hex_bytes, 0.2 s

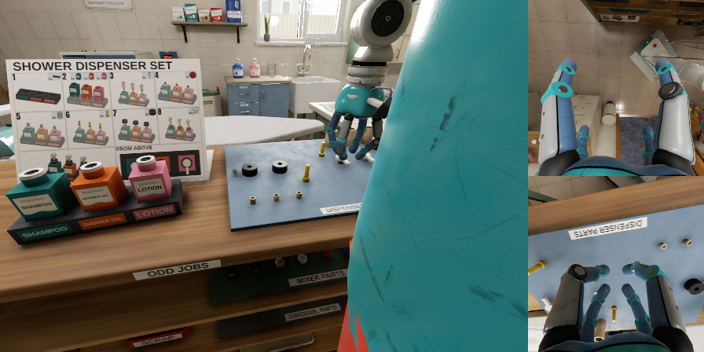R 173 176 392, 0 100 0, -73 0 69, 29, tips 0 -21 123, 21 0 123, 0 21 123, -21 0 123. L -456 -40 -141, 0 100 0, 53 0 85, 126, tips 0 73 123, 73 0 123, 0 -73 123, -73 0 123. Base. Head -58 31. Camera 283, 0 52 86, 100 0 0

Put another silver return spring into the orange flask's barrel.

5EC61C8598037FE7E1C58800800800800800800800800800800800800800800800800800800000800800800800800800800800800800800800800800800800800
